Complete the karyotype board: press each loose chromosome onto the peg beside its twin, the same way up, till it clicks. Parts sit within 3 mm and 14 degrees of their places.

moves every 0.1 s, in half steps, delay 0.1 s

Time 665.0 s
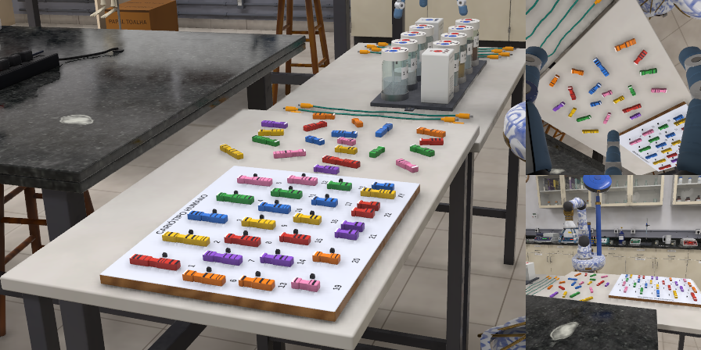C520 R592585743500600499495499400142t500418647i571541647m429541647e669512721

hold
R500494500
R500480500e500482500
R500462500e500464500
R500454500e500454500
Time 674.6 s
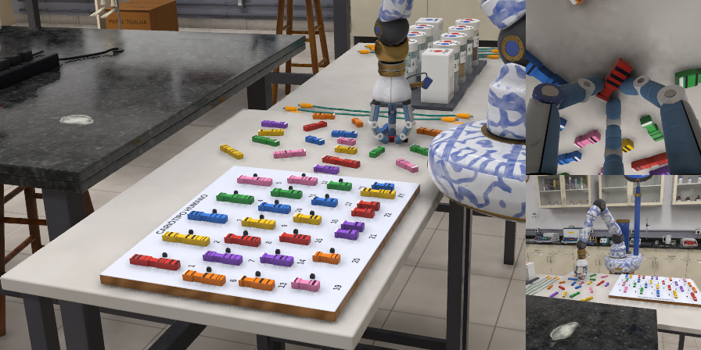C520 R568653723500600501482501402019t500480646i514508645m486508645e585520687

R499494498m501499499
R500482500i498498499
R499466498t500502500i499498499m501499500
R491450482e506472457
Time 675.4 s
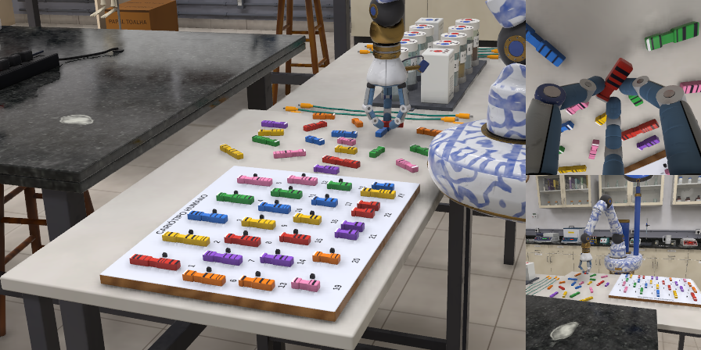C520 R563640712499600501480500402018t500481646i513508645m487508645e587512674

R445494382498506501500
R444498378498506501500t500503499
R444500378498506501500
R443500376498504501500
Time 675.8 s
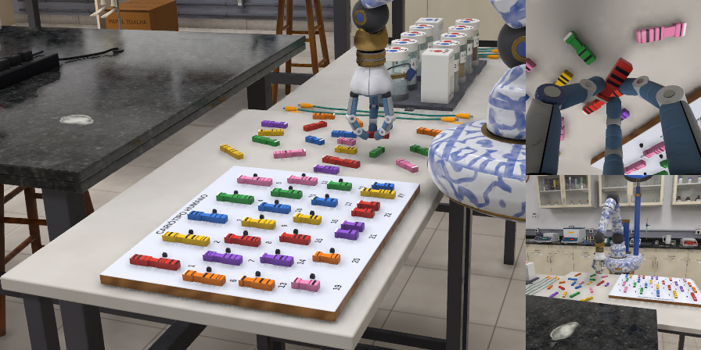C520 R550639685500600501476501403017t500481646i513508645m487508645e585509658

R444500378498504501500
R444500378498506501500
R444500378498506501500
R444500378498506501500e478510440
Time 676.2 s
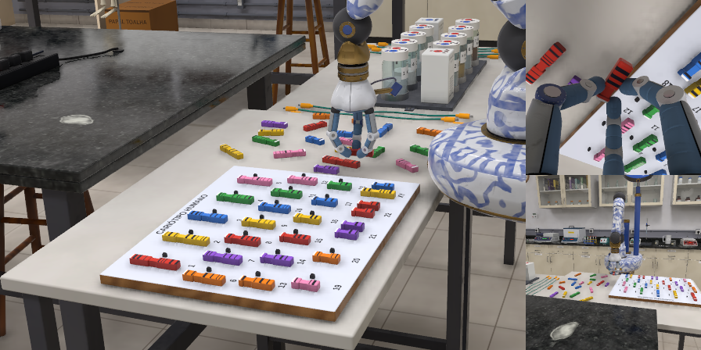C520 R540639662500600501472501404017t500481646i513508645m487508645e582509649

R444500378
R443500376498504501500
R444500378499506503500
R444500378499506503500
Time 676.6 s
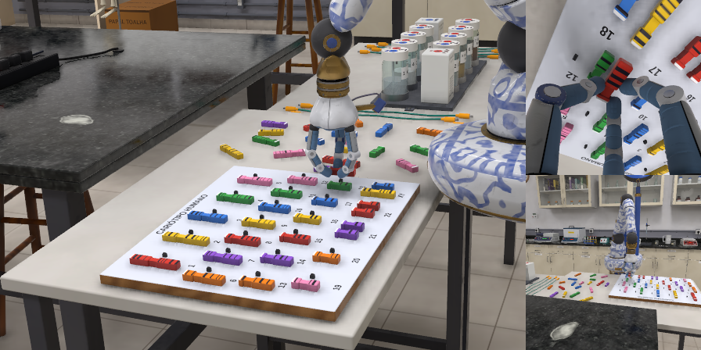C520 R527639634500600501469501405017t500481646i513508645m487508645e576513633

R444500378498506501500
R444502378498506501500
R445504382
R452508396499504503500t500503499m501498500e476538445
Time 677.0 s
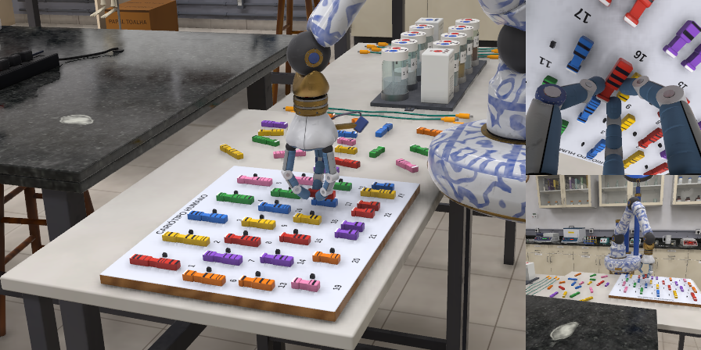C520 R516639611501600501465501406017t500481646i513508645m487508645e572518624

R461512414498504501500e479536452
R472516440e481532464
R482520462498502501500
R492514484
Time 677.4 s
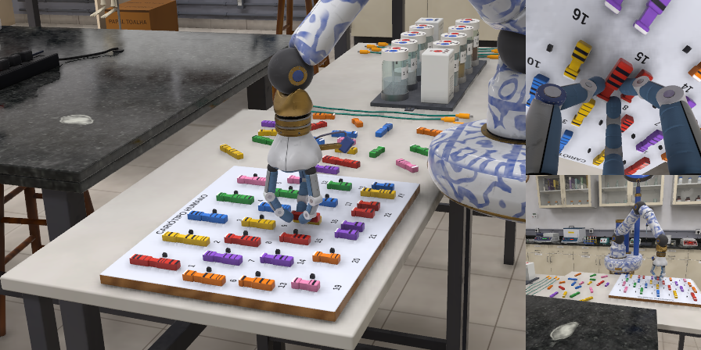C520 R509643594501600501463501407017t500481646i513509645m487508645e566527613

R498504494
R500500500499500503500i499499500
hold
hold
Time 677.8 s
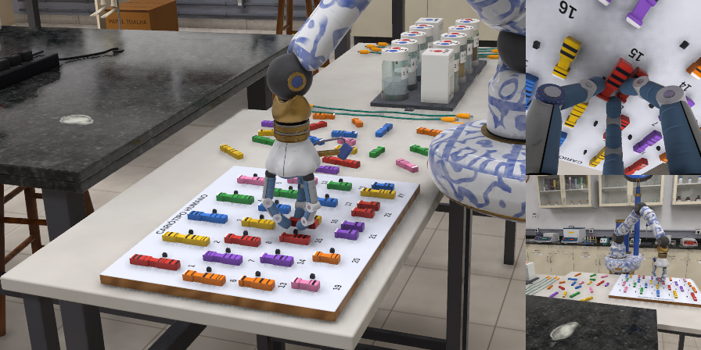C520 R508643593500600500462500407017t500481646i513509646m487508645e566527612

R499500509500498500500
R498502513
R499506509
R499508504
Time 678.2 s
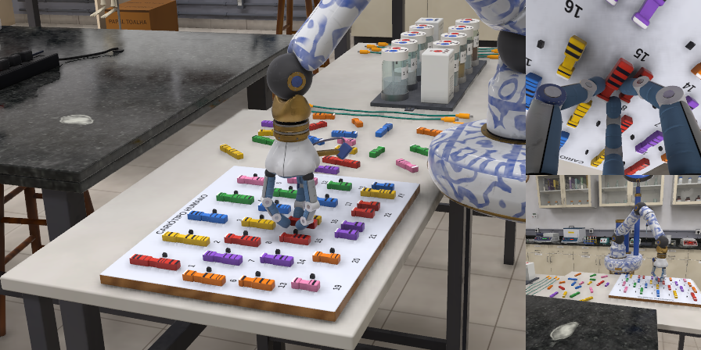C520 R508644595500600500463500407017t500481646i513509646m487508645e565527613

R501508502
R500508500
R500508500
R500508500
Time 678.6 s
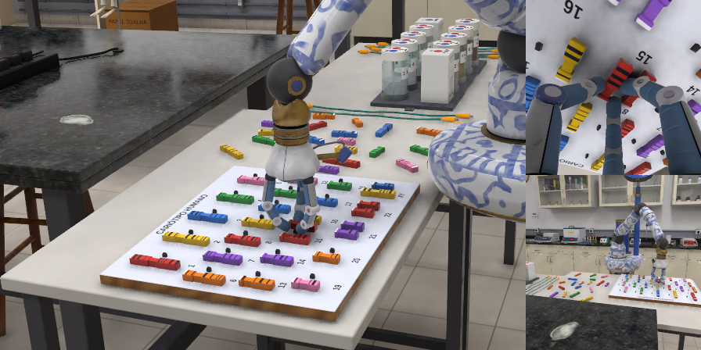C520 R508646595500600500463500407017t500481646i513509646m487508645e565528613

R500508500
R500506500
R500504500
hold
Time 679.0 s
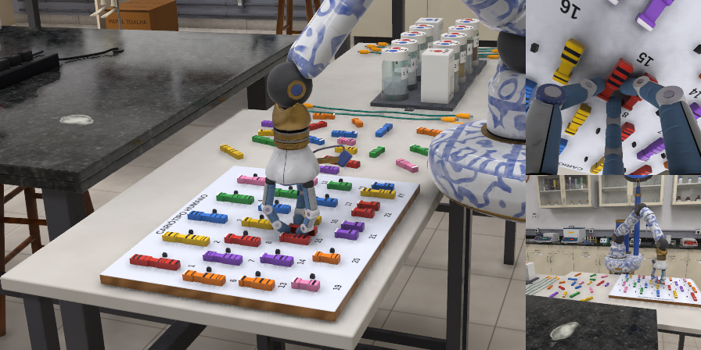C520 R508647595500600500463500407017t500481646i513509646m487508645e564529613

hold
hold
Rt500502500m501499500
R500498500t500499500i499500500m501500500
R499496498i501501500m499500500
